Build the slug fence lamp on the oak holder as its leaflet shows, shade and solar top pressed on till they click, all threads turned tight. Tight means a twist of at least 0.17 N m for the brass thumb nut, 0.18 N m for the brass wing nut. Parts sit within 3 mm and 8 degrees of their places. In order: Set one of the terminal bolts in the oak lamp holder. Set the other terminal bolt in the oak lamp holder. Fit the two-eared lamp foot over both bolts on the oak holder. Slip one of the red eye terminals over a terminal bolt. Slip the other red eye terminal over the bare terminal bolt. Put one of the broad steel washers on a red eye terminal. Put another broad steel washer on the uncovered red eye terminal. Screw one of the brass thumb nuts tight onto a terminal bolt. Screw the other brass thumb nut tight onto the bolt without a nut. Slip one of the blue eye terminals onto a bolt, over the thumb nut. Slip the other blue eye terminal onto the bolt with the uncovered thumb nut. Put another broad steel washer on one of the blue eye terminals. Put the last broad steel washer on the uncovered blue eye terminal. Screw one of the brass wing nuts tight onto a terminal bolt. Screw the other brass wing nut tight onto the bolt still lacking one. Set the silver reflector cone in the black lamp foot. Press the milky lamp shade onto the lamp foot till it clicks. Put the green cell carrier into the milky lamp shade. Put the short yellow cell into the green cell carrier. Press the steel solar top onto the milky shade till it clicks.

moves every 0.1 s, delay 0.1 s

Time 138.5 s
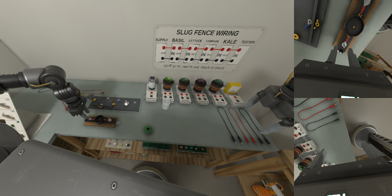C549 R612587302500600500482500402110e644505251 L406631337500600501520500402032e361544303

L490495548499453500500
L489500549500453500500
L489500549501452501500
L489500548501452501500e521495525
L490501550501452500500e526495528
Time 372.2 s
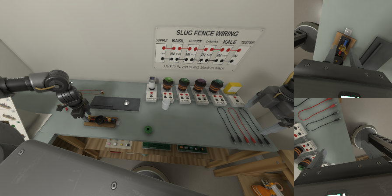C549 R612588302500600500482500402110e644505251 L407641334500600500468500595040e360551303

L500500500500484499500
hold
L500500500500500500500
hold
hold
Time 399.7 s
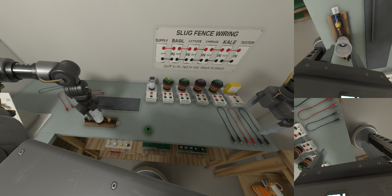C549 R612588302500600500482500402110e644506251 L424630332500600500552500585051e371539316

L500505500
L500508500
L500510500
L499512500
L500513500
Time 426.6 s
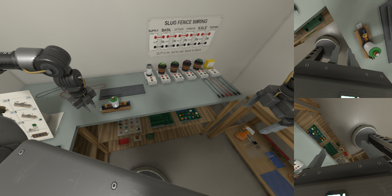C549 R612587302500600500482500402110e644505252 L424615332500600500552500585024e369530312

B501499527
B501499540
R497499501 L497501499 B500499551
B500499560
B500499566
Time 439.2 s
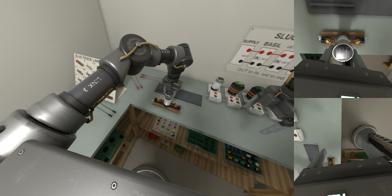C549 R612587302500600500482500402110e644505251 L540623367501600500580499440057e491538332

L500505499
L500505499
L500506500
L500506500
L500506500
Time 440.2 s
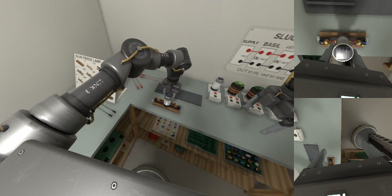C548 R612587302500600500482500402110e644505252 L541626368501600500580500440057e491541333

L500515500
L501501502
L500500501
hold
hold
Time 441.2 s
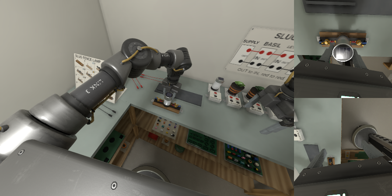C549 R612587302500600500482500402110e644505251 L540626367500600500580500440061e491540332

hold
hold
hold
L500488499
L499474499
L497457497
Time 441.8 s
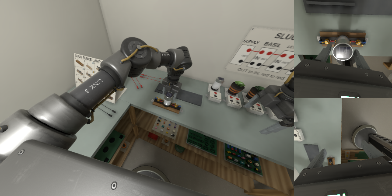C549 R612587302500600500482500402110e644505251 L540622367501600500580500440070e490537332

L493446493e488456497
L485443483e474445499
L476449472e461445501
L467468463e452456505
L463487459e451472508
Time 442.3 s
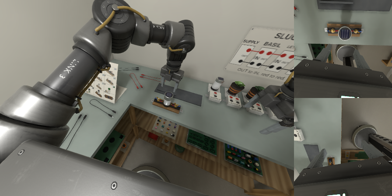C549 R612587302500600500482500402110e644505251 L531598357500600501580500440070e475513333

L469500466
L479505477
L491505488
hold
hold
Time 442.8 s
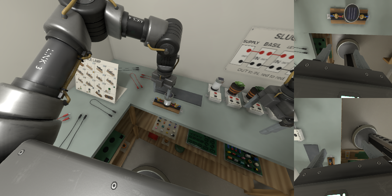C549 R612588302500600500482500402110e644505251 L522599346501600500580500440070e463510335

hold
hold
hold
hold
hold
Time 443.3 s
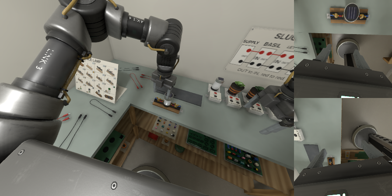C549 R612588302500600500482500402110e644505251 L522599346500600500580500440070e464511335

hold
hold
hold
hold
hold
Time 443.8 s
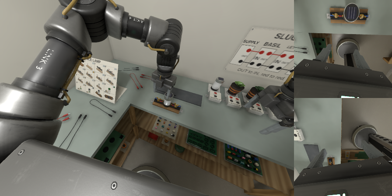C549 R612588302500600500482500402110e644505251 L522599346500600500580500440070e464511335

hold
hold
hold
hold
hold
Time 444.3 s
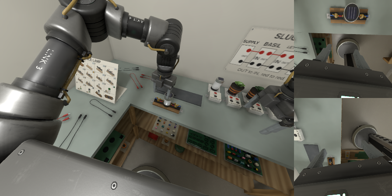C549 R612588302500600500482500402110e644505251 L522599346500600500580500440070e464511335

done
